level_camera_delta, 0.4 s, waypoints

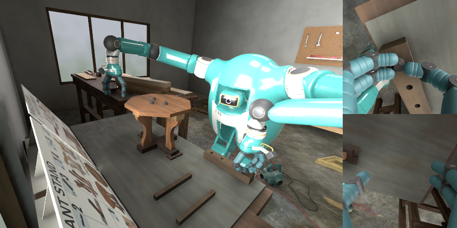R -275 230 847, 1 100 -1, -90 1 44, 87, tips 0 -53 145, 12 52 146, -12 52 147. L 289 399 491, 1 100 0, -95 1 -31, 8, tips 0 13 128, 12 -10 130, -12 -14 131. Base. Camera 1248, 2 36 93, 100 -5 0

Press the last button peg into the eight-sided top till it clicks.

R500500500500500500501t500500500i500500500m500500500 L500487499500500500492t500493497i500503499m500510495
